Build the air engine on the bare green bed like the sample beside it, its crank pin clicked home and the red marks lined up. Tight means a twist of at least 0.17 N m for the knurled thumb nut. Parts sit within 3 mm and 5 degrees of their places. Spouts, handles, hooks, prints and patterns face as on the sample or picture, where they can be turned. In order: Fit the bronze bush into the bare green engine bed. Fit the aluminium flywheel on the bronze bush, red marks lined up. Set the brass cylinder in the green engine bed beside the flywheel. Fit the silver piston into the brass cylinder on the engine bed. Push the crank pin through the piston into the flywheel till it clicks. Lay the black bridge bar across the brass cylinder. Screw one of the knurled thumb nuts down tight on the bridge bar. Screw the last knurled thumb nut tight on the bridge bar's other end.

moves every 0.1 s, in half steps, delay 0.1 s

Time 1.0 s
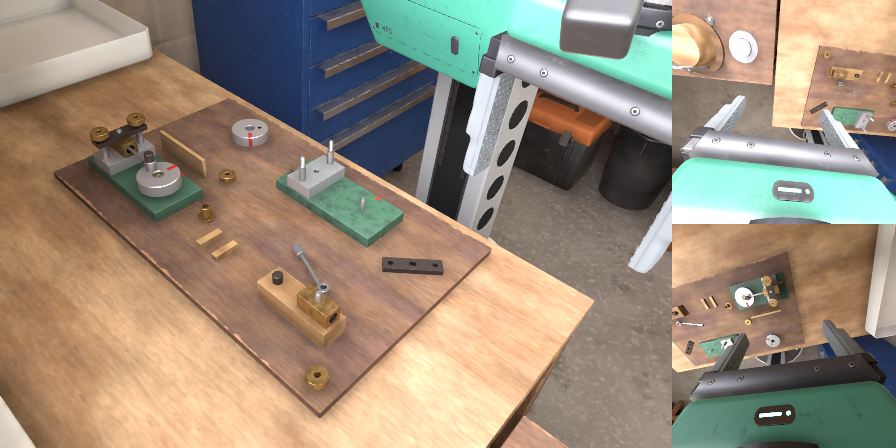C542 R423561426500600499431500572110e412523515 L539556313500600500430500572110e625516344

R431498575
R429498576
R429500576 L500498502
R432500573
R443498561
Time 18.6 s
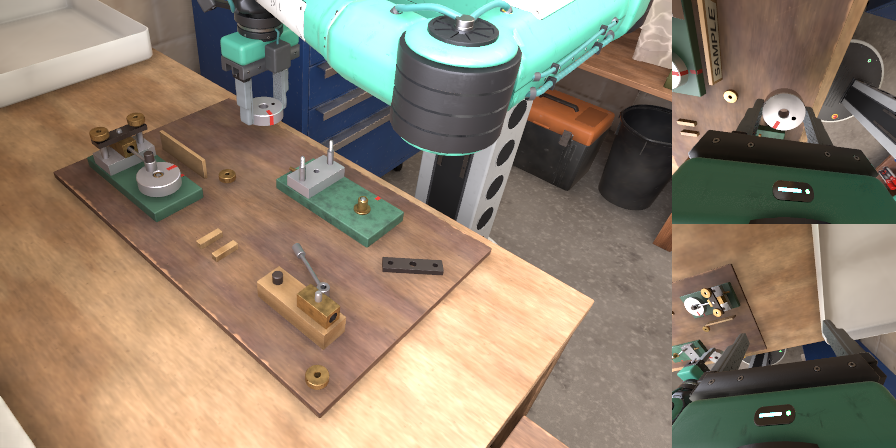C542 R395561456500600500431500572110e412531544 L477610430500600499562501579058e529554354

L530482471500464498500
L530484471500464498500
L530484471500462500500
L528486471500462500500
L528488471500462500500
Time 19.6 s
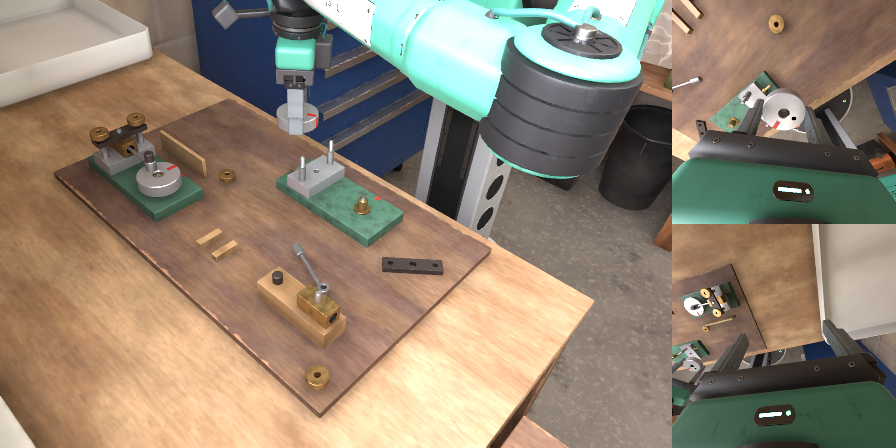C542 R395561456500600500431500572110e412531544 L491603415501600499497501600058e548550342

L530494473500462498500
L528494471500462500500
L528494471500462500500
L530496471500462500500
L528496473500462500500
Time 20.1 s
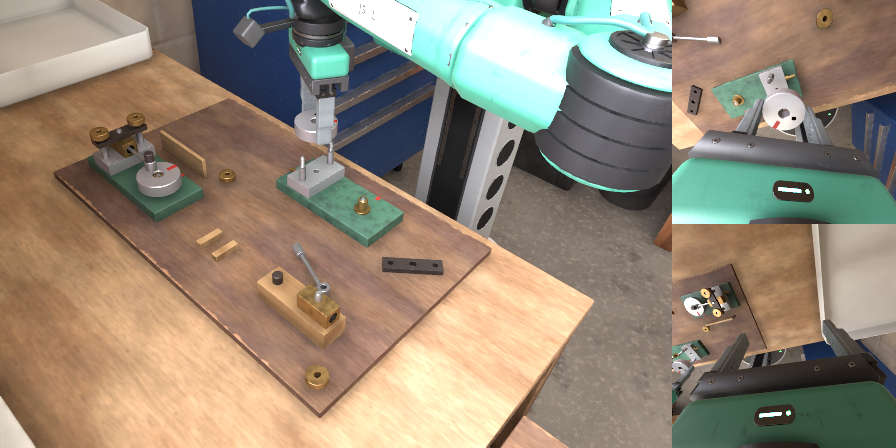C542 R395561456500600500431500572110e412531544 L499602407501600500460501592058e560550337

L528498473500462500500
L528500471500464500500
L530502471500464500500
L530504471500462500500
L528506473500462498500
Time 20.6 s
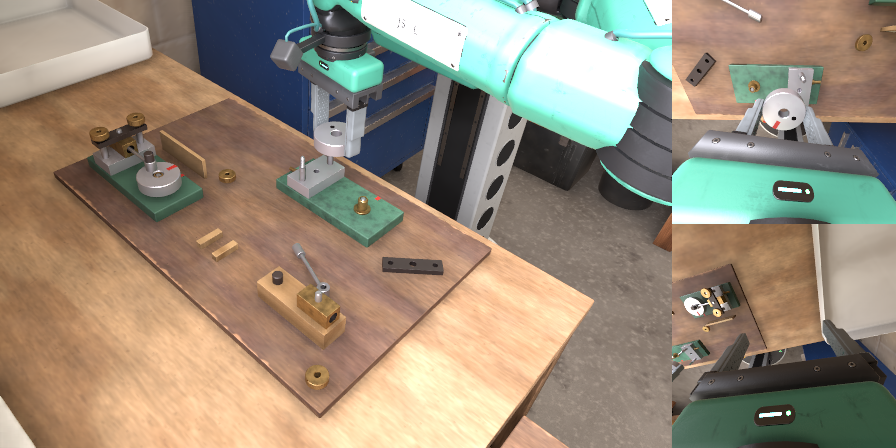C542 R395561456500600500431500572110e412531544 L506602399501600500432500573058e572550334

L528510473500462498500
L528516471500462500500e545506493
L528524471500464500500e547510493
L527530476500468500500e540516496
L522536483500476500500e530518497
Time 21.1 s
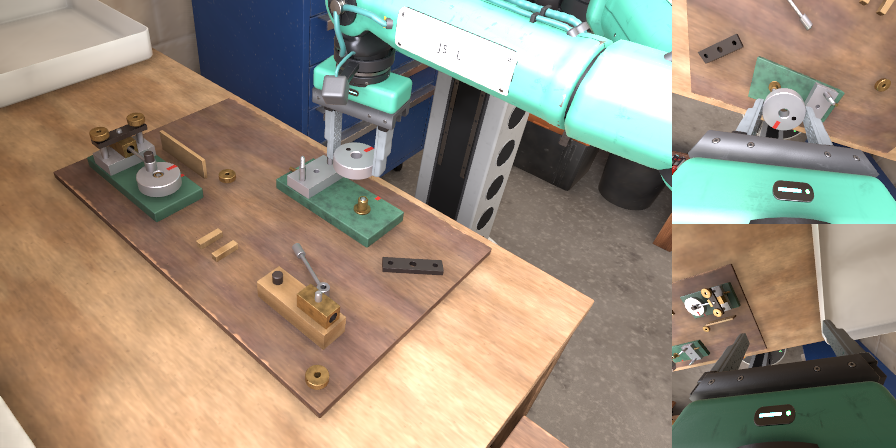C542 R395561456500600500431500572110e412530544 L513607392502600501411501546058e584553332

L513534490500484500500
R502496502 L507526495
L504514499
hold
L500500502
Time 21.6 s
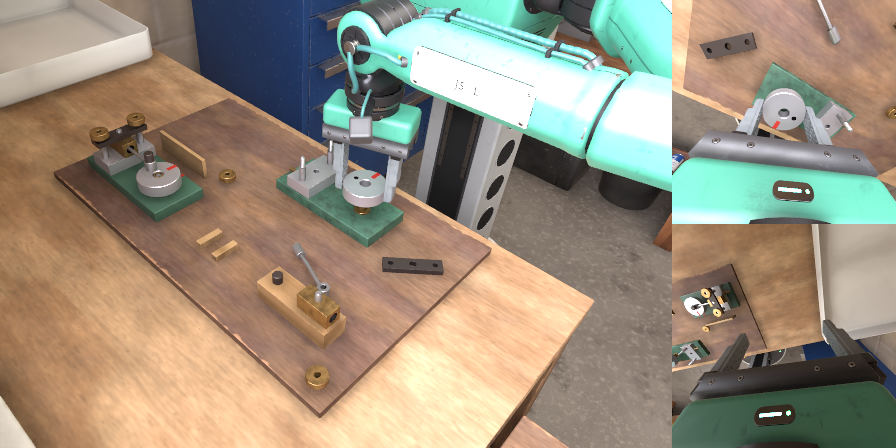C542 R395561456500600500431500572110e412531544 L515614390501600501407501537058e587556332

hold
L502498500
hold
hold
hold
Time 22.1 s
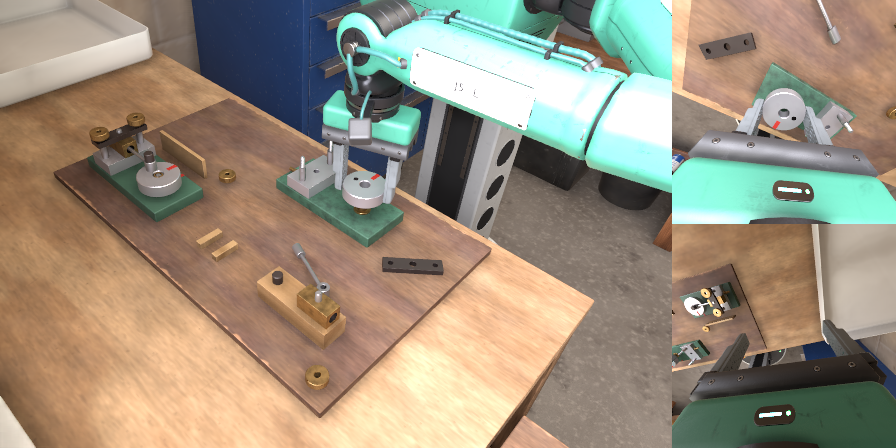C542 R395561456500600500431500572110e412531544 L515614390501600501407501537058e587556332

hold
L502498502500498500500
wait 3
L500500500498500502500
L500506502496502503500
L502510502496502503500
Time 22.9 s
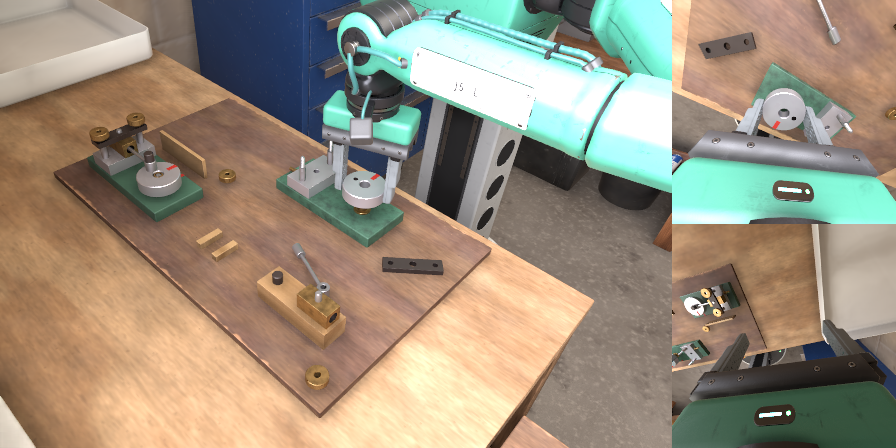C542 R395561456500600500431500572110e412531544 L515615390501600500407501536058e587556332

L502510502
L502508502
L502508500
L502510500
L502510500
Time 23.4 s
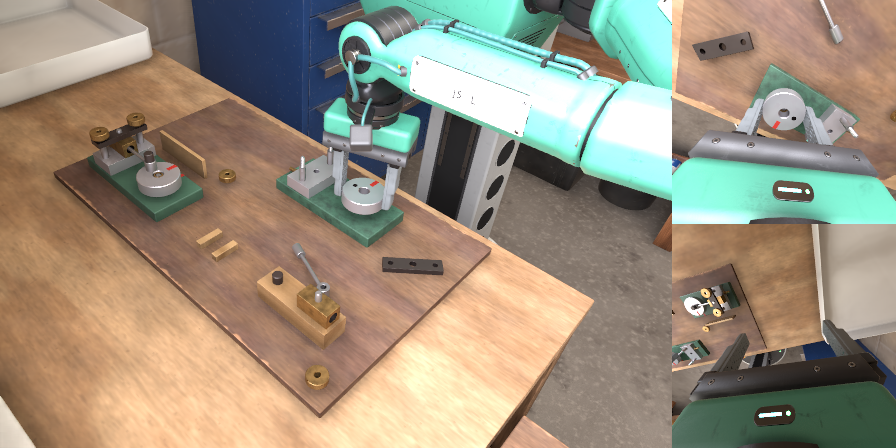C542 R395561456500600500431500572110e412531544 L515618390500600499407500537058e586557332

L502510502
L502510502
L502506502
L500502500
L500500500
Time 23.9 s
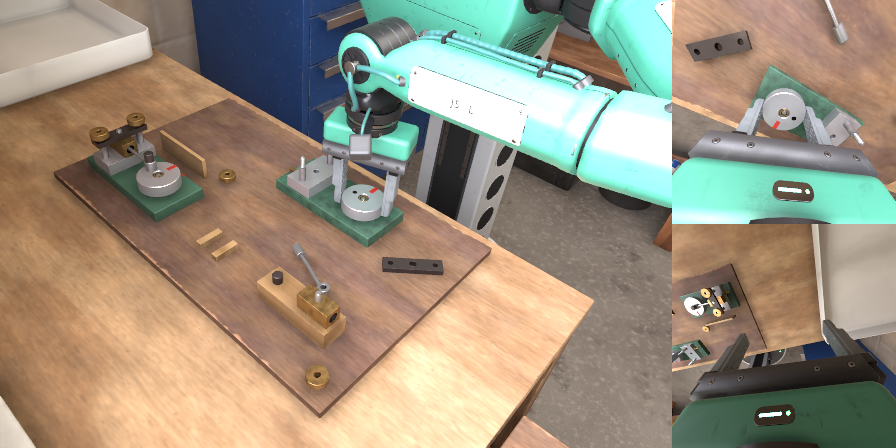C542 R395561456500600500431500572110e412531544 L515620390500600499407500537058e586559332

hold
hold
L502500502500500500511
hold
hold
L502498500
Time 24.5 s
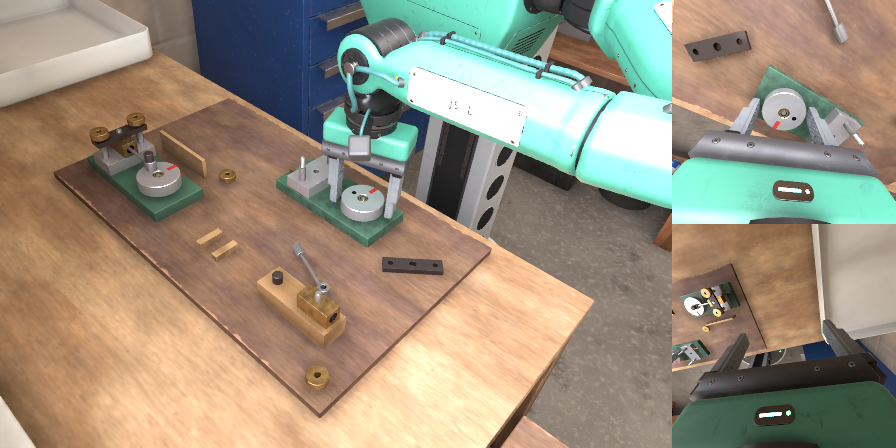C542 R395561456500600500431500572110e412531544 L515621390500600499407500537069e586559332

L502492500
L502480500
L501468496
L497464480500504500500
L490466461500508500490
L482466434500514502500
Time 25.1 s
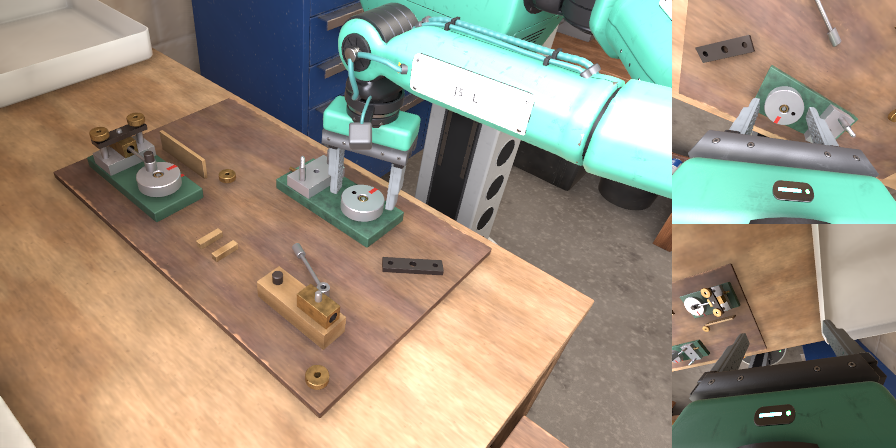C542 R395561456500600500431500572110e412531544 L514615388500600499407500538069e587557332

L479470414500518502500
L477474404500520500500e526484498
Re499496494 L475478401498520500500e516484500
L475482401498520500500e508488501
L475486401500520500500
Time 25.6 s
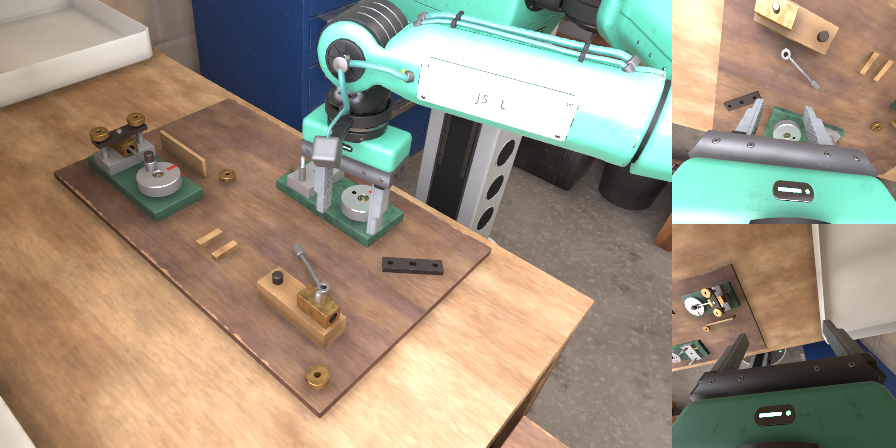C542 R395561456500600500431500572110e412530545 L507608364500600499416500553059e595552331

L476488407500520500500
L480496420498518500500
L485504442498512502500
L490508463498508502500
L497510482
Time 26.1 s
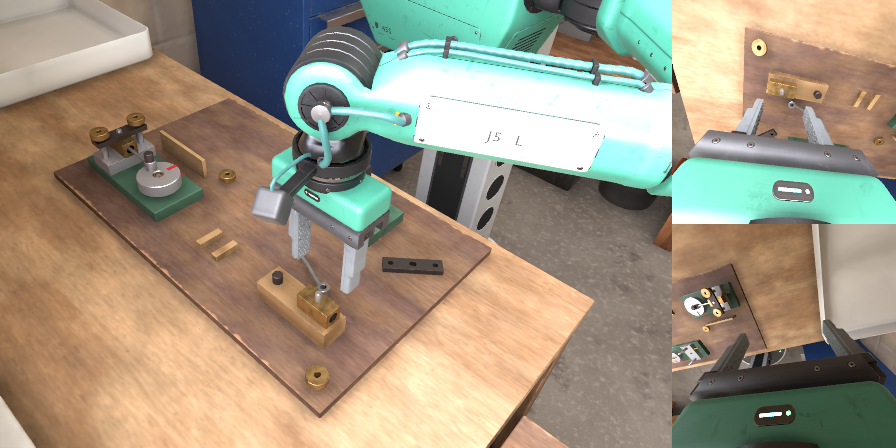C542 R395561456500600500431500572110e412530545 L502607344500600500424500565059e594552331

L499508494
hold
hold
hold
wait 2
L502516500500500498500
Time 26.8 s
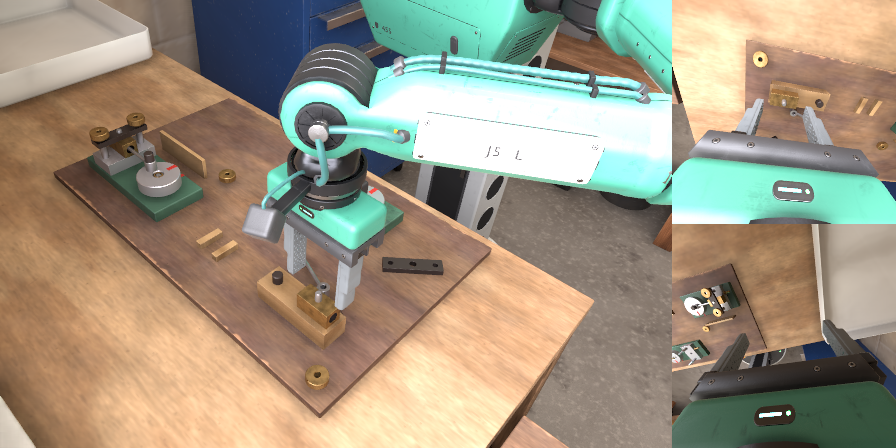C542 R395561456500600500431500572110e412530545 L501608342499600499425500566059e594553331

L502534500
L500542502500502498500
L500538502e494508499
Re499500496 L502526502e496506503
L502512502
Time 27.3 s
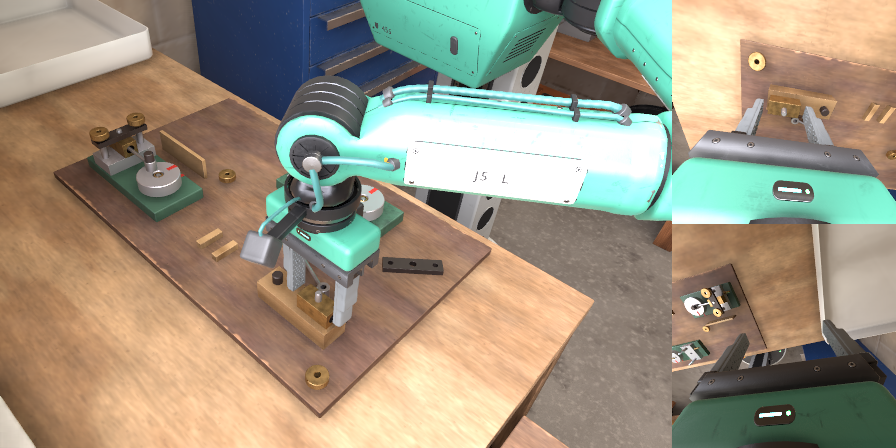C542 R395561456500600500431500572110e412531544 L501616342501600499426501567059e593556331

L500502502
hold
hold
L502498500500500500460
L502498500500500500460
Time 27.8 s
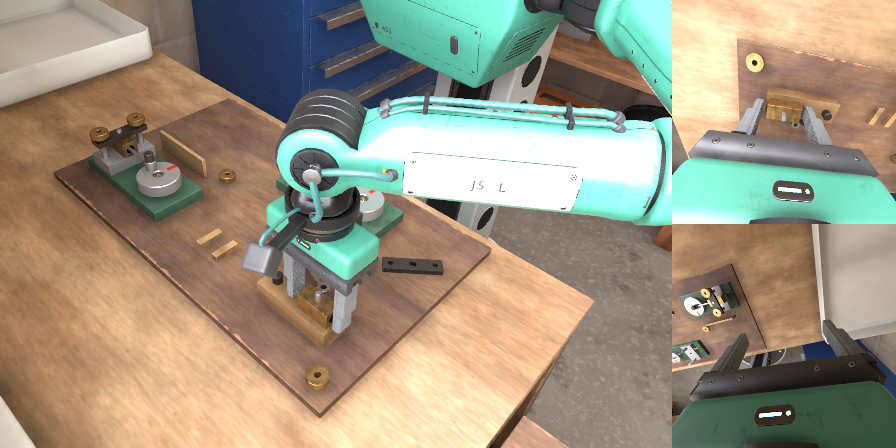C542 R395561456500600500431500572110e412530545 L501618342501600499426501567059e593557331

L502498500500500500460
L502498502500500500490
L502490502500500500490
L502474502500500502490
L501462506
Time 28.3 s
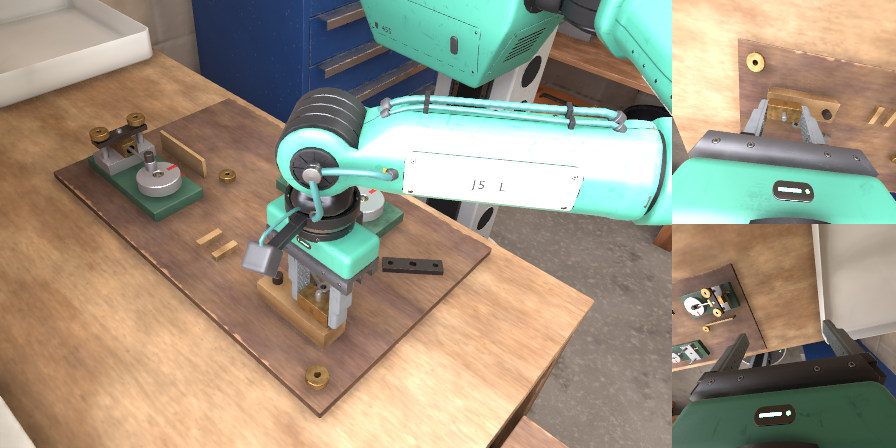C542 R395561456500600500431500572110e412530545 L501616342501600500426501567046e593556331

L501460518
L500458540
L498454567
L497456587
L495458600e462478502
